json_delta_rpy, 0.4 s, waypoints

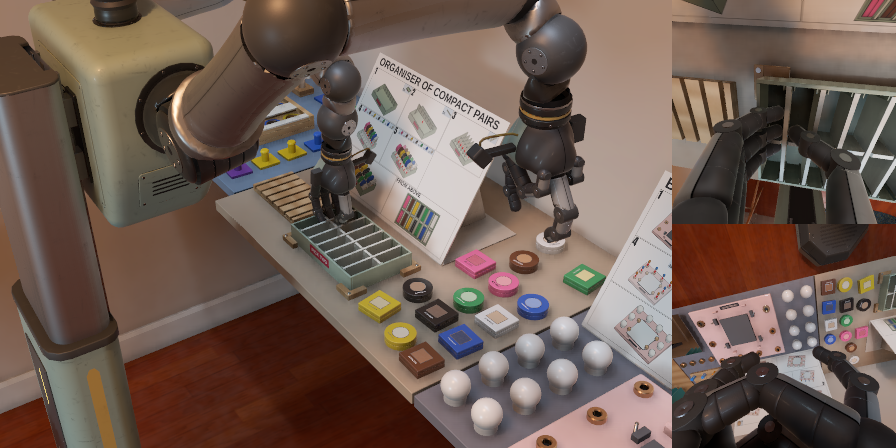R 380 -529 400, 6 5 -100, 13 99 6, 60, tips 0 -37 140, 23 -39 43, 0 41 147, -23 -40 40. L 458 96 42, 0 12 -99, 0 -99 -12, 6, tips 0 14 144, 23 -9 146, 0 -9 146, -23 -9 146. Base. Camera -323 -1212 1020, 43 72 -55, 85 -53 -3

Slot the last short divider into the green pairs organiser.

{"right": {"position": {"x": -3.3, "y": -23.2, "z": -59.4}, "rotation": {"roll": 5.5, "pitch": -3.1, "yaw": -10.7}, "grip": 0.47, "thumb": {"thumb_x": 0.0, "thumb_y": 0.1, "thumb_z": 0.1}, "index": {"index_x": 0.0, "index_y": 30.9, "index_z": -21.4}, "middle": {"middle_x": 0.0, "middle_y": 0.0, "middle_z": -0.3}, "ring": {"ring_x": 0.0, "ring_y": 31.1, "ring_z": -20.1}}, "left": {"position": {"x": 0.6, "y": 0.7, "z": -0.5}, "rotation": {"roll": 0.0, "pitch": 0.0, "yaw": -0.1}, "thumb": {"thumb_x": 0.0, "thumb_y": 0.9, "thumb_z": 0.8}, "index": {"index_x": 0.0, "index_y": -0.1, "index_z": 0.0}, "middle": {"middle_x": 0.0, "middle_y": -0.1, "middle_z": -0.6}, "ring": {"ring_x": 0.0, "ring_y": -1.7, "ring_z": 0.6}}, "base": {"forward": -0.1, "left": 0.3, "turn_left": 0.0}}
